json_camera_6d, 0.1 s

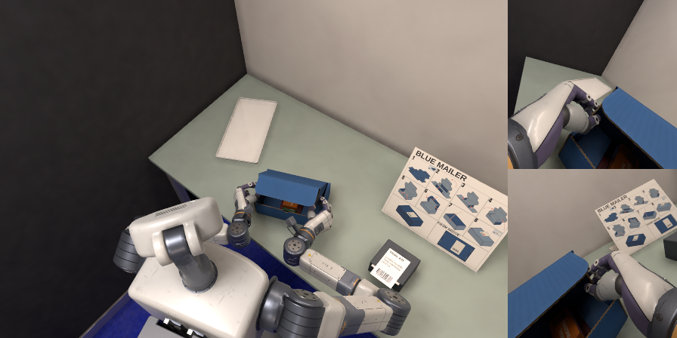R 223 120 1404, 0 -53 85, 95 -27 -17, 6, tips 16 38 125, 25 64 127, 5 55 125, -10 43 56, -22 42 51. L 16 68 1470, 68 -38 63, 68 65 -35, 1, tips 16 -38 124, 25 -56 127, 6 -51 125, -10 -43 56, -22 -41 51. Base. Camera 1352, -12 -57 -81
{"right": {"position": [0.223, 0.120, 1.404], "rotation": [-0.318, -0.805, -0.501, 0.948, -0.268, -0.171], "gripper": 0.006, "thumb": [0.016, 0.038, 0.125], "index": [0.025, 0.064, 0.127], "middle": [0.005, 0.055, 0.125], "ring": [-0.010, 0.043, 0.056], "little": [-0.022, 0.042, 0.051]}, "left": {"position": [0.016, 0.068, 1.470], "rotation": [0.278, -0.662, -0.696, 0.678, 0.649, -0.346], "gripper": 0.001, "thumb": [0.016, -0.038, 0.124], "index": [0.025, -0.056, 0.127], "middle": [0.006, -0.051, 0.125], "ring": [-0.010, -0.043, 0.056], "little": [-0.022, -0.041, 0.051]}, "base": [0.000, 0.000, 0.000]}

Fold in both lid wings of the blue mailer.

{"right": {"position": [0.222, 0.120, 1.408], "rotation": [-0.321, -0.810, -0.491, 0.947, -0.277, -0.162], "gripper": 0.029, "thumb": [0.015, 0.022, 0.125], "index": [0.025, 0.077, 0.126], "middle": [0.005, 0.071, 0.126], "ring": [-0.010, 0.041, 0.058], "little": [-0.021, 0.040, 0.053]}, "left": {"position": [0.020, 0.071, 1.472], "rotation": [0.295, -0.662, -0.688, 0.662, 0.661, -0.353], "gripper": 0.000, "thumb": [0.014, -0.053, 0.119], "index": [0.020, -0.037, 0.120], "middle": [0.006, -0.047, 0.124], "ring": [-0.010, -0.043, 0.056], "little": [-0.021, -0.041, 0.052]}, "base": [0.000, 0.000, 0.000]}
